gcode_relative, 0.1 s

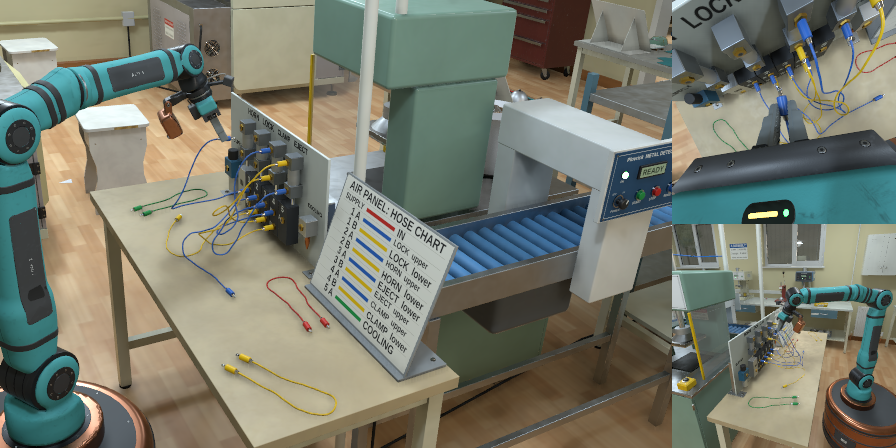R 674 73 307, 38 -22 -90, -49 -87 1, 12. Camera -533 -1411 984, 68 59 -44, 68 -73 5

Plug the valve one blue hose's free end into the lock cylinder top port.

G91 G1 X12.0 Y-0.3 Z-5.1 A0.0 B0.1 C2.1 S0.0
